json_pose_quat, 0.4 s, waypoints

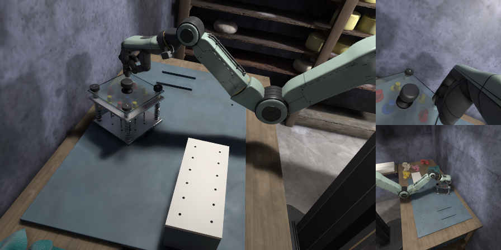R 827 -53 1047, 34 4 -94, 93 -19 33, 0, tips 27 53 97, 24 50 146, 8 52 90, -14 48 80. Base. Camera 548 664 1493, 5 -75 -66, -98 -17 12
{"arm": {"position": [0.827, -0.053, 1.047], "rotation": [0.095, 0.757, 0.630, 0.145], "gripper": 0.000, "thumb": [0.027, 0.053, 0.097], "index": [0.024, 0.050, 0.146], "middle": [0.008, 0.052, 0.090], "ring": [-0.014, 0.048, 0.080]}, "base": [0.000, 0.000, 0.000]}

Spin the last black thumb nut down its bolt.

{"arm": {"position": [0.845, -0.083, 1.047], "rotation": [0.095, 0.756, 0.631, 0.144], "thumb": [0.027, 0.053, 0.096], "index": [0.023, 0.054, 0.147]}, "base": [0.000, 0.000, 0.001]}
